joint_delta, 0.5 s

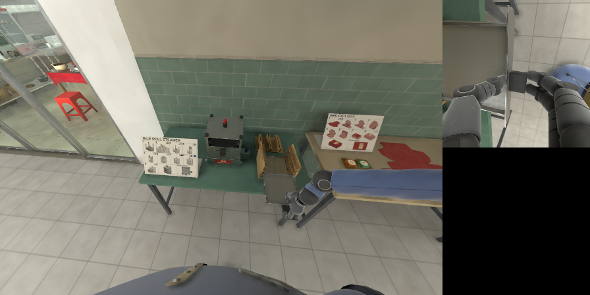R joints 79 61 -123 124 -47 -36 -39, 524 -348 107, 20 1 -98, -98 -1 -20, 35, tips 0 -28 176, 15 29 178, -15 29 178. Torso joints 897. Base. Camera 136 -2 975, 70 7 -71, 10 -100 -1

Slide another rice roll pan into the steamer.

R491452487594442413640485t500530487i500476493m500478493 B500500501
